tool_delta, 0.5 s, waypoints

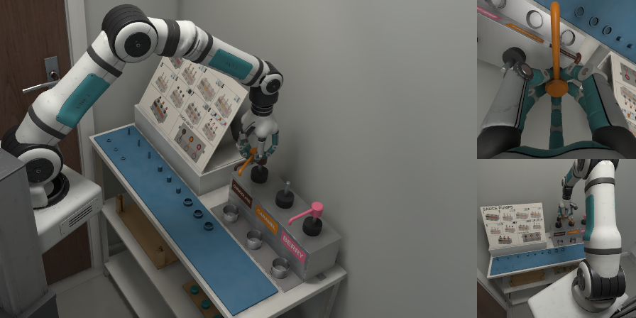R 144 1062 1304, 0 100 0, -13 0 99, 27, tips 0 -21 145, 20 -6 145, 13 17 146, -13 17 146, -20 -6 146. Base. Camera 1330, 6 64 77, 100 -9 0

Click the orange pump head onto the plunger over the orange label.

R424448500500499540485t500526483i465511473m475470469r524470470l535512472 B500501500
